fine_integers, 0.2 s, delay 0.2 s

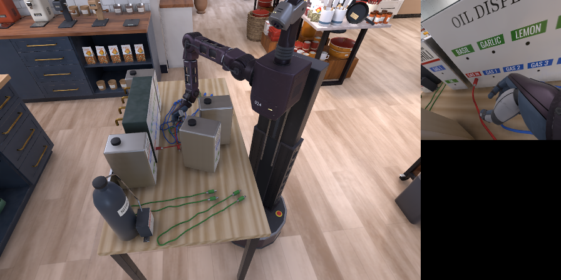R 282 -405 996, 51 66 -55, 64 -72 -26, 15, tips 13 20 104, 13 59 105, 6 37 63, -8 34 55, -18 33 51. Base. Camera 840 368 1830, -51 -48 -71, -69 73 0
28165,-40456,99566,-22666,-6884,-10407,1548,1257,1985,10424,1277,5882,10504,557,3705,6258,-813,3393,5518,-1821,3299,5059,0,0,0

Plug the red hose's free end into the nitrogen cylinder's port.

29450,-40322,95677,-23176,-12016,-9301,1584,1284,1932,10463,1273,5969,10490,555,3706,6268,-820,3374,5447,-1805,3294,5108,-5,4,0
